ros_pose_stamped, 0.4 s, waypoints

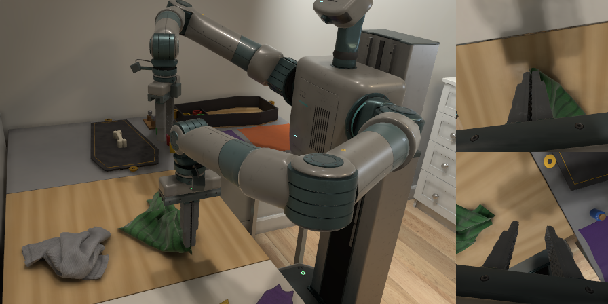R 478 -239 922, 0 0 -100, -64 -77 0, 44. L 530 140 815, 0 0 -100, 100 1 0, 2. Base. Camera 804 915 1423, -38 -82 -42, -92 40 6
right_pose: {position: {x: 0.4778, y: -0.2392, z: 0.9225}, orientation: {x: 0.940, y: -0.340, z: -0.001, w: 0.001}}
right_gripper: {position: 0.0445}
left_pose: {position: {x: 0.5298, y: 0.1404, z: 0.8146}, orientation: {x: -0.704, y: -0.710, z: 0.000, w: 0.002}}
left_gripper: {position: 0.0021}
base: {forward: 0.0000, left: 0.0000, turn_left: 0.000}

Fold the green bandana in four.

right_pose: {position: {x: 0.4822, y: -0.2300, z: 0.9229}, orientation: {x: 0.952, y: -0.307, z: -0.002, w: 0.001}}
left_pose: {position: {x: 0.5296, y: 0.1404, z: 0.8146}, orientation: {x: -0.703, y: -0.711, z: 0.000, w: 0.002}}
left_gripper: {position: 0.0000}
base: {forward: 0.0001, left: -0.0002, turn_left: 0.000}
